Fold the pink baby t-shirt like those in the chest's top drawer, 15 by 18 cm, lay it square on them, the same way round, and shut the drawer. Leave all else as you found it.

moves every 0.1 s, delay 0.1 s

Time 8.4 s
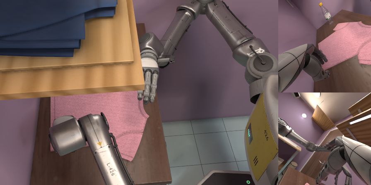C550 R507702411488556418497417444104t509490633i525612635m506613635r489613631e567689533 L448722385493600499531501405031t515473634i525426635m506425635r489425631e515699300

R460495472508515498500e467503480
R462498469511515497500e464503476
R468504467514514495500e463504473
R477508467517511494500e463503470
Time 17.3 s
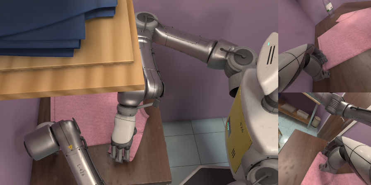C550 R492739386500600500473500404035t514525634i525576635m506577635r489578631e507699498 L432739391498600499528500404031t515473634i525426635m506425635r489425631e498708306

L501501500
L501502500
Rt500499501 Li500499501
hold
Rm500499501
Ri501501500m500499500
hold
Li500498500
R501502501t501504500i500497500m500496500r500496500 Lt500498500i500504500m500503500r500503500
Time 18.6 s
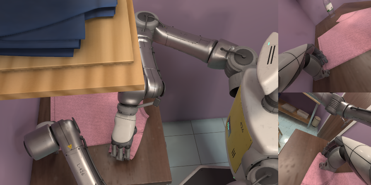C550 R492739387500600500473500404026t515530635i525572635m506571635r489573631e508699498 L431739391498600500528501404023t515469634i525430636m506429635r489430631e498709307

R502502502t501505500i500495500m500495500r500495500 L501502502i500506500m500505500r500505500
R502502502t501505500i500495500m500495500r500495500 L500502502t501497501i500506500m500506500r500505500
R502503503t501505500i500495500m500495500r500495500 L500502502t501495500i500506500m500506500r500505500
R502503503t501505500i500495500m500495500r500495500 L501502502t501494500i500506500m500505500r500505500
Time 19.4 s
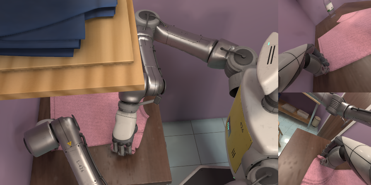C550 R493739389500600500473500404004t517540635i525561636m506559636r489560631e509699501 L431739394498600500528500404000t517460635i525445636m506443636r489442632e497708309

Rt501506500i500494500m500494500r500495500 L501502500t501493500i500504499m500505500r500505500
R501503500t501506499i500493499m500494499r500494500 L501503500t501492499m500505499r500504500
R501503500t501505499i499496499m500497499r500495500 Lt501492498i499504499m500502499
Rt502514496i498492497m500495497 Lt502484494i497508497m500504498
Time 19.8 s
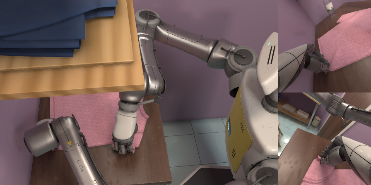C550 R493739390500600500473500404000t517541636i526556636m507556637r489554632e509699501 L431739394498600499528500404000t517457636i526447635m507448636r489448632e497708309

R501502501t503522493i497489496m499493496 Lt503477491i496512495m499506497
Rt503526490i497487495m499491496 Lt503476490i496512495
Rt503526490 Lt503477491
Rt503526490 Lt503477491
Rt503526490 Lt503478491i498514494
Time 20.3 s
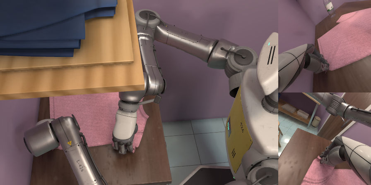C550 R493739390500600500473500404000t517542636i526555636m506556637r489552632e509699501 L431739394498600499528500404000t518454635i524446636m506451634r489448632e497708309

Rt503526490 Lt503477491
Rt503526490 Lt503478491
Rt503526490 Lt502478491
Rt503526490 Lt502478491
Rt503526490 L501502500t502478491
R501499502t503526490 L501500501499500499500t502478491
R500495504499500500500t503526490 L501498502497500499500t502478491
R500492505498500500500t503526490 L501496503496500500500t502479491
R500490506498500500500t503526490 L501493503496500500500t502479491
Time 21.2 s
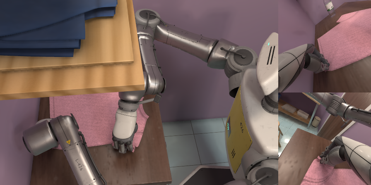C550 R493738390500600499473500404000t517542636i526555636m506556637r489552632e510699502 L431739394499600498528498404000t518453635i525446636m506451634r489448632e496708310

R500490505498500500500t503526490 L501492503496500500500t502479491
R500490504498500500500t503526490i496487495 L501493502496500499500t502479491
R500491504498500500500t503526490 L501494502496500499500t502479491
R500490505498500500500t503526490 L501493502496500500500t502479491
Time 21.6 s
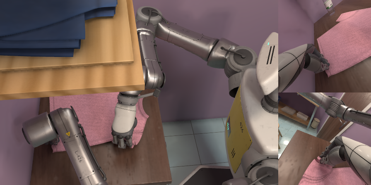C550 R492734392501600496473497404000t517542636i525555636m506556637r489552632e511698505 L430736395500600492528492404000t518453635i525445636m506451634r489448632e495704314

R501490505498500499500t503526490 L501494503496500500500t500501500i499500499m501495501r500496500
R501491504498500499500t503526490 L501494503497500499500
R500494502t503526490 L501495501498500500500r500497500
Rt503526490m500491495 Lt501494498i499505498m500499500
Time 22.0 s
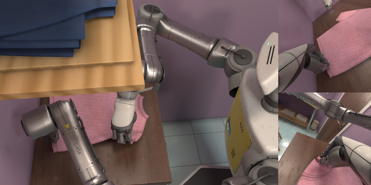C550 R492730394501600493473494404000t517543636i525555636m506556637r489552632e513697507 L430734396501599487528487405000t518454635i525444636m506448634r489446631e495701318

Rt503526490 Lt500497499i500504499m500499501
Rt503526490 Lt500497499
Rt503526490
Rt503526490 Lt500498499i499503499
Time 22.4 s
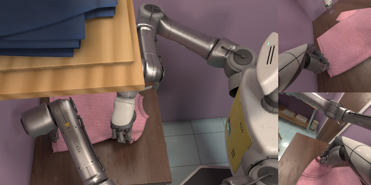C550 R492730394501600493473494404000t517543636i525555636m507556637r489552632e513696508 L430733396500599486528486405000t518454634i526444636m506448635r489445632e495701318

Rt503526490 Lm500498500
Rt503526490 Li499502499
Rt503526490 Li499503499
R501498503499499500500t503526490 L502497499t500500499i499500500m500496502r500498500
R500494508498498500500t503526490 L504492497501499500500t498509501i500492501m500490502r500491500
R499492511497498500500t503526490 L505488495502498500500t497519500i501480501m500479501r500482500
R498491512496497500500t503526490 L505487495503498500500t497521500i500482500m500483500r500479500
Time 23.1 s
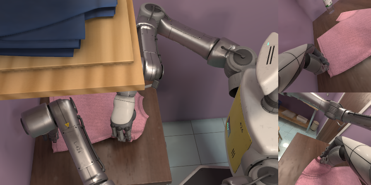C550 R492729396501600492474492404000t517543636i525555636m507556637r489552632e514697509 L431732395501599486528487405000t517456634i525442636m506443635r489442631e495700317

R498491512496497500500t503526490 L504488495503499500500i499486499m500486500r500486500
R498491512496497500500t503526490 L504488494502499500500t499507500m500493500
R498492513496497499500t503526490 L504489494502498501500
R498494514496497499500t503526490 L504490496502498501500
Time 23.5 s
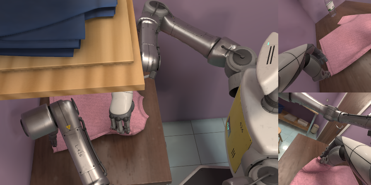C550 R490725401502599486478487403000t517543636i525555636m507556637r489552632e518697515 L432727393501600490531490405036t514476634i525423636m506424635r489422631e496699313

R498496515496497500500t503526490 L504493496502498500500
R498497515496497500500t503526490 L504493496
R498497516496497500500t503526490 L504494496502499500500
R498497516497496500500t503526490 L504493496502499501500
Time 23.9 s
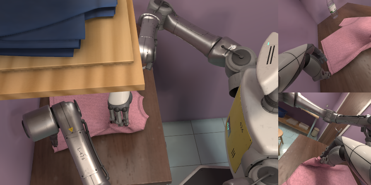C550 R489723407503598480483481403000t517543636i525555636m507556637r489552632e523700520 L433724391500600493533493406038t514477634i525422636m506422635r489422632e497698310

R498498516497497500500t503526490 L504494496502498501500
R498501515496497499500t503526490e509506509 L503494496
R498503514496497500500t503526490 L503495497501498500500e500498499
R497503515496497500500t503526490 L503495498502498500500e501498497
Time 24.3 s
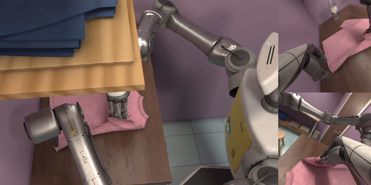C550 R488723414504597474487475404000t517543636i525555636m507556637r489552632e527702525 L434722390499600495535496407038t514477634i525422636m506422635r489422632e498699307

R497503515496497500500t503526490 L503495498
R498504515496497500500t503526490 L503496497502499500500
R498504514497497500500t503526490 L502496498
R499505512497497500500t503526490 L502498499501499500500
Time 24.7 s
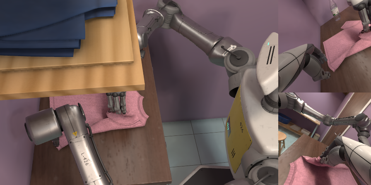C550 R487725420505595469491469405000t517543636i525555636m507556637r489551632e532706529 L435720389499600498537498407038t514477634i525422636m506422635r489422632e499698305

R499506510496497500500t503526490
R499507511496498500500t503526490 L501499499501500500500
R499507511496498500500t503526490
R499506511496498500500t503526490 L501499499501500501500
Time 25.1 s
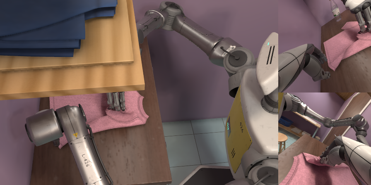C550 R486727425506593464495464407000t517543636i525555636m507556637r489551632e535711532 L435720389499600499538499408038t514477634i525422636m506422635r489422632e499698305

R499507509497498500500t503526490
R500507507497498500500t503526490
R500507505497498500500t503526490
R500507505497498500500t503526490
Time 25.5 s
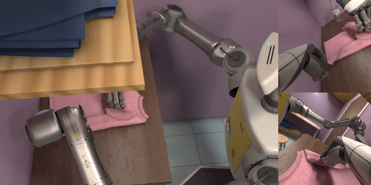C550 R485730429507591459498459409000t517543636i525555636m507556637r489551632e538715534 L435720389498600500538500408038t514477634i525422636m506422635r489422632e499698304

R499508505497497501500t503526490
R500508505497497501500t503526490
R501506504498498500500t503526490
Rt503526490
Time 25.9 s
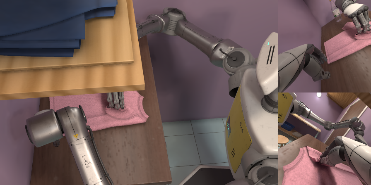C550 R484734431508589455502454411000t517543636i525555636m507556637r489551632e539720534 L435720389498600500538500408038t514477634i525422636m506422635r489422632e499698304

Rt503526490 L502499499
R501499499500500500500t503526490
Rt503526490
Rt503526490
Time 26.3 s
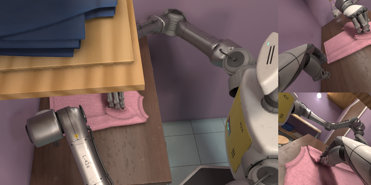C550 R484735432508588454502454411000t517543636i525555636m507556637r489551632e539721534 L435720389498600500538500408038t514477634i525422636m506422635r489422632e499698304

Rt503526490
Rt503526490
Rt503526490 L501499498
R501499499t503526490
Rt503526490
Rt503526490
Rt503525491
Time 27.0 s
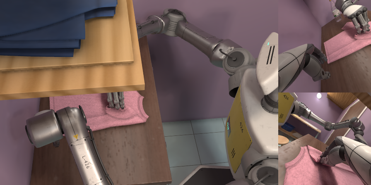C550 R484735432508588454502454411000t517543636i525555636m507556637r489551632e539721534 L435720389498600500538500408038t514477634i525422636m506422635r489422632e499698304

Rt501516494i499494498m499498498r500506500
R501500498t499497498i501509501m499512500r500514501
Rt497484499i500518501m499518499r500523500
R501500498t497482499i500520499
R501500498i500516498m500511499r500511499
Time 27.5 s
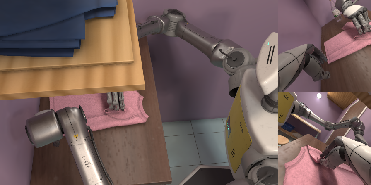C550 R484735431508588454502454411016t516535635i525565638m506569636r489569632e539721534 L435720389498600500538500408038t514477634i525422636m506422635r489422632e499698304

Rt499494499i500507498r500504500
R501500499t500499500r500502500
R501500499
hold
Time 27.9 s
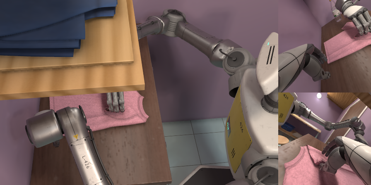C550 R484735431508588454502454411034t514525634i525576635m506576635r489576632e539721534 L435720389498600500538500408038t514477634i525422636m506422635r489422632e499698304

R501498501
R501498502
R501498502
R501498501
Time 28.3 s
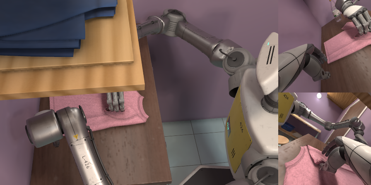C550 R484735432508588454502454411034t514525634i525576635m506576635r489577632e539721534 L435720389498600500538500408038t514477634i525422636m506422635r489422632e499698304

R500498501
R500498501
R501498502
R501497505
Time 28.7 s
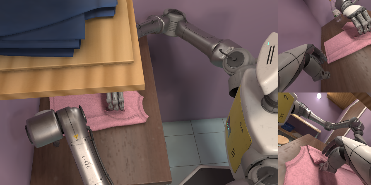C550 R484735432508588454502454411034t514525634i525576635m506576635r489577632e539721534 L435720389498600500538500408038t514477634i525422636m506422635r489422632e499698304

R500496508
R499496509
R499496509
R499496509
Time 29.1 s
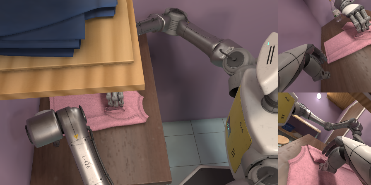C550 R483733436508588454502453412034t514525634i525576635m506576635r489577632e541721535 L435720389498600500538500408038t514477634i525422636m506422635r489422632e499698304

R499496509
R499496509e502496502
R500495509
R502491510502503499500
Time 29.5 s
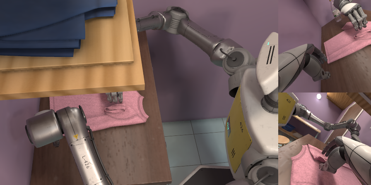C550 R483732440508588454502453412034t514525634i525576635m506576635r489577632e542719536 L435720389498600500538500408038t514477634i525422636m506422635r489422632e499698304

R504487511504505499500
R505484511505506498500
R505485511506507498500
R505485511506507498500
